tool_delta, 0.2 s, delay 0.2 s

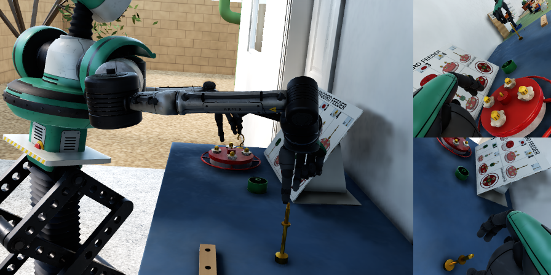R 180 307 745, 0 100 2, 35 -2 94, 51, tips 15 14 124, 23 79 125, 7 80 125, -10 40 66, -22 39 60. L 104 382 1391, 24 86 -45, -41 51 76, 90, tips 15 5 124, 24 -100 126, 6 -99 125, -10 -40 66, -21 -39 60. Base. Camera 463, 2 27 96, 100 -7 0

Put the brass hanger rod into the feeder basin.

R498498530500500500489t500505500i500494500m500494500r500500500l500500500 L503518517500500500489t500493500i500504500m500507500r500500499l500500500 B500500500
